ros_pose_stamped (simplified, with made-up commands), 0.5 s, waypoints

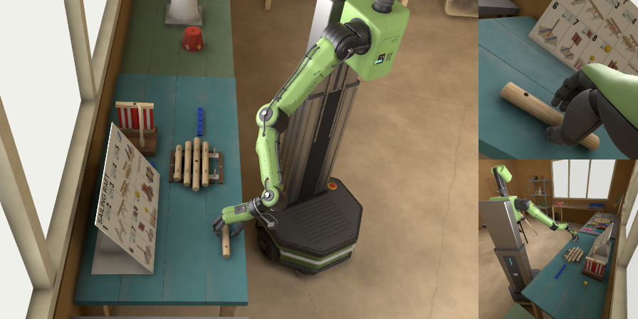R 301 -678 21, -9 -20 -98, -42 -88 22, 34, tips 15 23 125, 24 71 126, 6 71 126, -10 40 66. Base. Camera 1185 -1245 1482, -58 38 -72, 47 88 8
pose: {position: {x: 0.3005, y: -0.6776, z: 0.0212}, orientation: {x: 0.970, y: -0.217, z: -0.024, w: 0.108}}
gripper: {position: 0.0336}
thumb: {thumb_x: 0.0152, thumb_y: 0.0226, thumb_z: 0.1245}
index: {index_x: 0.0236, index_y: 0.0710, index_z: 0.1256}
middle: {middle_x: 0.0065, middle_y: 0.0713, middle_z: 0.1257}
ring: {ring_x: -0.0098, ring_y: 0.0398, ring_z: 0.0657}
base: {forward: 0.0000, left: 0.0000, turn_left: 0.000}

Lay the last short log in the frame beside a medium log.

pose: {position: {x: 0.3005, y: -0.6779, z: 0.0207}, orientation: {x: 0.970, y: -0.217, z: -0.024, w: 0.108}}
gripper: {position: 0.0185}
thumb: {thumb_x: 0.0153, thumb_y: 0.0304, thumb_z: 0.1246}
index: {index_x: 0.0236, index_y: 0.0625, index_z: 0.1256}
middle: {middle_x: 0.0065, middle_y: 0.0628, middle_z: 0.1258}
ring: {ring_x: -0.0098, ring_y: 0.0399, ring_z: 0.0653}
